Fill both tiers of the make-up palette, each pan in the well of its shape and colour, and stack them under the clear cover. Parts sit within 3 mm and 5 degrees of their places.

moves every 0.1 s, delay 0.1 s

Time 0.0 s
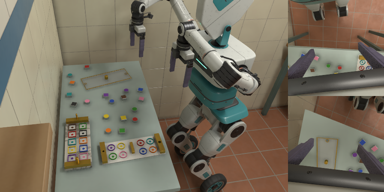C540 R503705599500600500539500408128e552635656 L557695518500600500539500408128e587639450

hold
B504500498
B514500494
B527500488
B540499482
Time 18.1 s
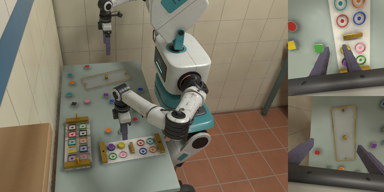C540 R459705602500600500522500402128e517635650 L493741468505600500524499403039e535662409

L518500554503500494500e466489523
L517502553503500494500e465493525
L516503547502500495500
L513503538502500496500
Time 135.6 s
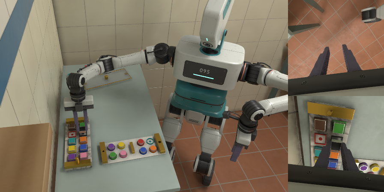C540 R440743470503598483598500519029e462699550 L610727424500600500536500593038e681656449

R500509500
R500507500
R500505500
hold
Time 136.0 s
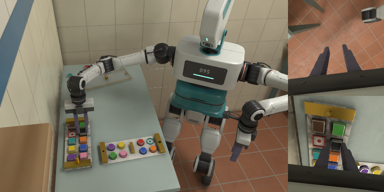C540 R440746470503598483598500519029e462700550 L610727424500600500536500593038e681656449

hold
hold
R500500500500500500510
R500500500500500500509
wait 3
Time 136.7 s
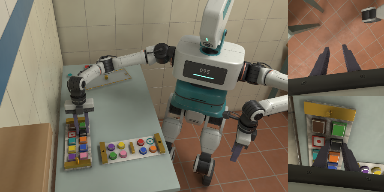C540 R440747470503598483598500519038e462700550 L610727424500600500536500593038e681656449

hold
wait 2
R500492500
R500482502
R498471511
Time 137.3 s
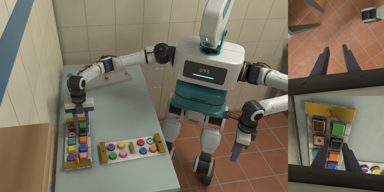C540 R440743471503598483598500519038e462699550 L610727424500600500536500593038e681656449

R496465523501500500506
R494472538
R493485549502500500500
R492494554
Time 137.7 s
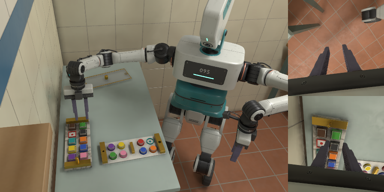C540 R438732486503599484598500519044e461692563 L610727424500600500536500593038e681656449

R492498554502500500500
R493500554502500500500
R493501554502500500500e520446548
R492502554502500500500e523456539
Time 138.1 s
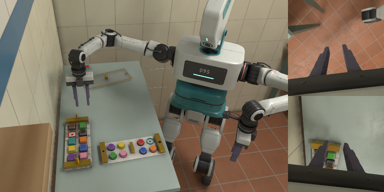C540 R435732510502599487598501519044e467670586 L610727424500600500536500593038e681656449

R491503554502500500500e524466533
R491504555503500500500e524474529
R492504554
R492505554502500500500
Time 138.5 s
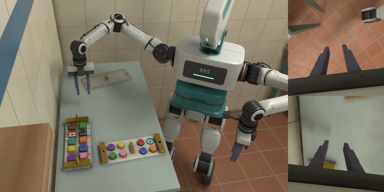C540 R432733534502599489598500519044e478658599 L610727424500600500536500593038e681656449

R492505555503500501500
R492505554
R492506554502500500500
R492506554503500500500
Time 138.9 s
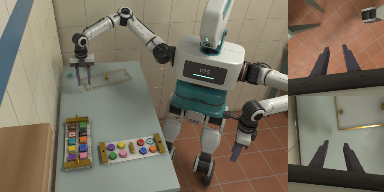C540 R429736558501600492598500519044e487654608 L610727424500600500536500593038e681656449

R492506553
R492506554503500501500
R492506554
R492506554502500500500
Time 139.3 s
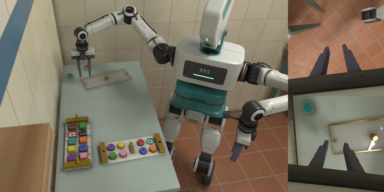C540 R426738581501600495598500519044e494655614 L610727424500600500536500593038e681656449

R492507553503500500500
R492507553503500501500
R492507551502500501500
R493506545502500501500
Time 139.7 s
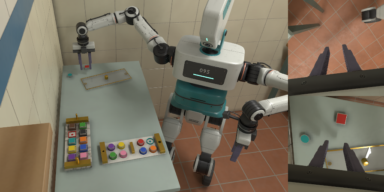C540 R424741605500600497598500519044e496658617 L610727424500600500536500593038e681656449

R495506537502500500500
R497505525502500500500
R498504514
R498502506
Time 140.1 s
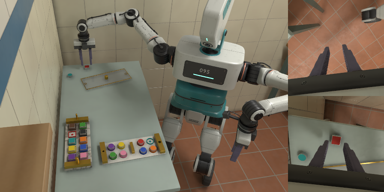C540 R422744617500600499598500519044e496661618 L610727424500600500536500593038e681656449

hold
hold
hold
R500507501501501500500
R500515502501502500500
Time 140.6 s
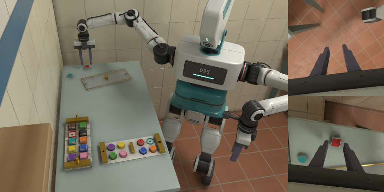C540 R422744617500600500598500519044e495662618 L610727424500600500536500593038e681656449

R499516501e496502498
R500512500e498501499
R500506500
hold
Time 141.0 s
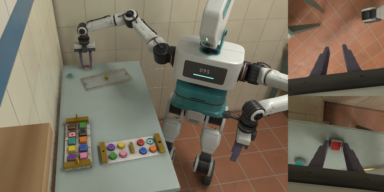C540 R422750618500600500598500517044e494663618 L610727424500600500536500593038e681656449

hold
R500500500500500500476
hold
hold
hold
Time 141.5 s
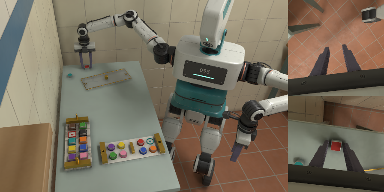C540 R422750618500600500598500517032e494663618 L610727424500600500536500593038e681656449

hold
hold
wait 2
R500494497
R501487491
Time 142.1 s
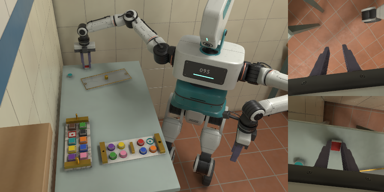C540 R422749617500600500598500517029e494663618 L610727424500600500536500593038e681656449

R502483476
R502483461
R503486453
R503488450
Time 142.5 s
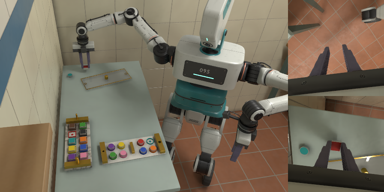C540 R423742602500600501599500517029e494657616 L610727424500600500536500593038e681656449

R503489448
R504490448
R503491448
R503491448
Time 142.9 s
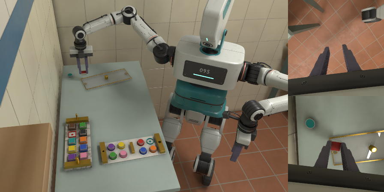C540 R423738579500600501599500517029e490655611 L610727424500600500536500593038e681656449

R503492448e484497483
R503492448
R503492448
R503493448
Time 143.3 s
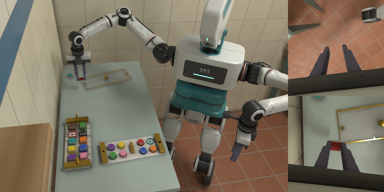C540 R424734556500600501599500517029e482655603 L610727424500600500536500593038e681656449

R503493448
R503493448499499500500
R503493448
R502493448
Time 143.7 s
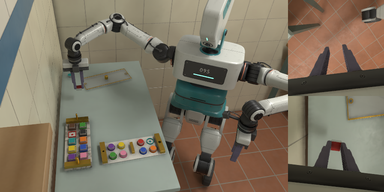C540 R425731533500600500598500518029e472662592 L610727424500600500536500593038e681656449

R502494452
R502495456
R502496459
R502497460e489557449
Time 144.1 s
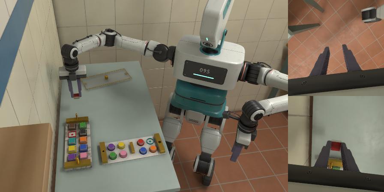C540 R426729514501600500598499518029e462683576 L610727424500600500536500593038e681656449

R502497459e494531449
R503495454e497508452
R503496449e499497450
R503499447e502494450
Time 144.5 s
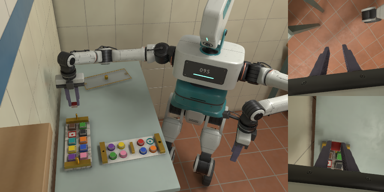C540 R426727494501600501598499518029e460690553 L610727424500600500536500593038e681656449

R503502447e505491452
R502509450
R502517455
R501526469
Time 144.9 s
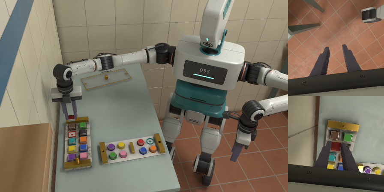C540 R427731472501600501598499518029e463688533 L610727424500600500536500593038e681656449

R500530485
R500525495
R500516499
R500507500
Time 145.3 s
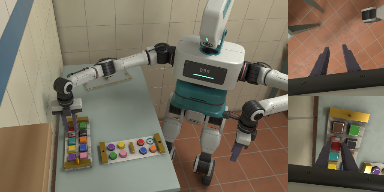C540 R427741468500600500598500518029e465692531 L610727424500600500536500593038e681656449

hold
hold
R500505500
R499509500501499500500
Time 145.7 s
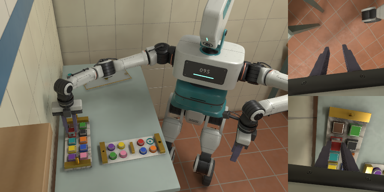C540 R427743468500600500598500518029e465693531 L610727424500600500536500593038e681656449

R499510500
R500508500500500500500
R500507500
R500505500
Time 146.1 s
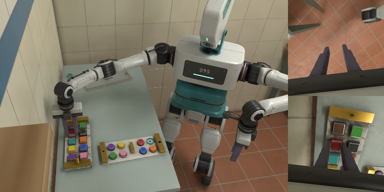C540 R427746468500600501598500519029e465694531 L610727424500600500536500593038e681656449

R500503500
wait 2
R500501500500500500510
R500501500500500500509
hold
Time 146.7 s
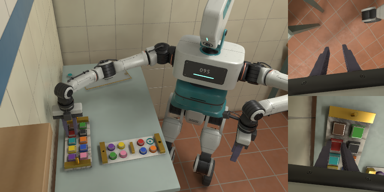C540 R427747468500600500598500519035e465694531 L610727424500600500536500593038e681656449

hold
hold
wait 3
R500491500
R500482500500501500500
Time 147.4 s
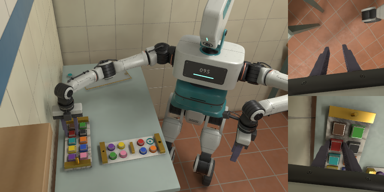C540 R427747468500600501598500519038e465694531 L610727424500600500536500593038e681656449

R500474500500507500500
R500471501500513500506
R499477502500516500500
R499486503500518500500
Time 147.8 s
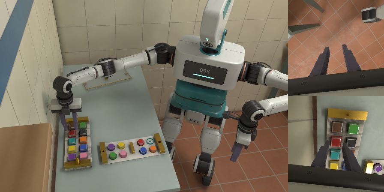C540 R427735468500600500600500506040e465690529 L610727424500600500536500593038e681656449

R499493506501519500500
R498496508501519500500
R497497511500519500500
R497498514500519500500
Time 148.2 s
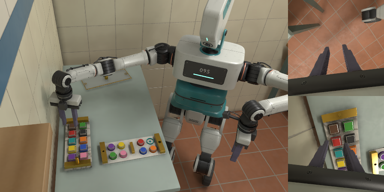C540 R426732471500600501597500477044e464690531 L610727424500600500536500593038e681656449

R496498517500518500500
R495499520500518500500
R494499524500519500500e494501524
R493500527500519499500e494499526
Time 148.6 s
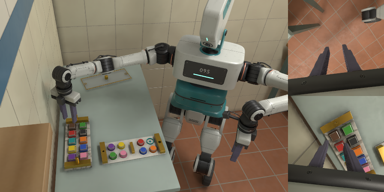C540 R425732479500600500587500450044e462691540 L610727424500600500536500593038e681656449

R492500532500518499500
R491500535500518500500
R490500540500519500500
R489501544500519500500
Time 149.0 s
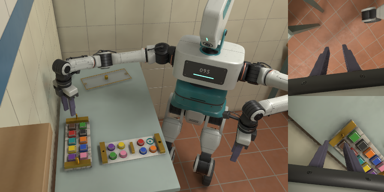C540 R421732494500600500569500428044e460690555 L610727424500600500536500593038e681656449

R488501549500518500500
R487501552500518500500
R487501553500517499500
R487501553500516499500
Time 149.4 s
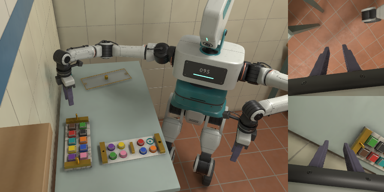C540 R416732516500600500546500411044e462682575 L610727424500600500536500593038e681656449

R487502554500515500500
R487502554500513500500e514475533
R487502553501513500500e514480526
R486502553501513500500e513482521
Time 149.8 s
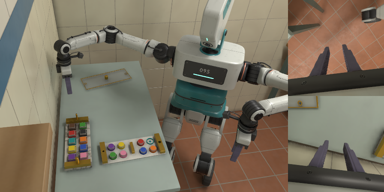C540 R411733539500600499526499403044e468670590 L610727424500600500536500593038e681656449

R486502554501512500500e512486518
R487503553500511500500
R487504553500511500500
R487504553500511500500
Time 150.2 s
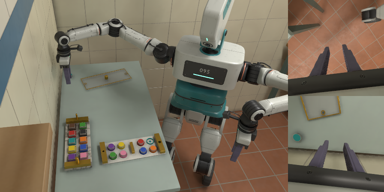C540 R406734563500600500508500400044e474665597 L610727424500600500536500593038e681656449

R486505553501510500500
R487508551501509500500
R489512543501508500500
R491514533501506501500
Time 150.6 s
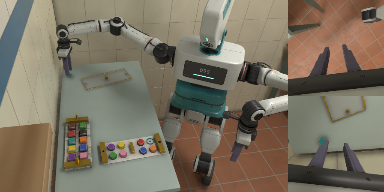C540 R401737586501600500493500400044e474667598 L610727424500600500536500593038e681656449

R495514518
R498512507500501500500
R500507501
hold
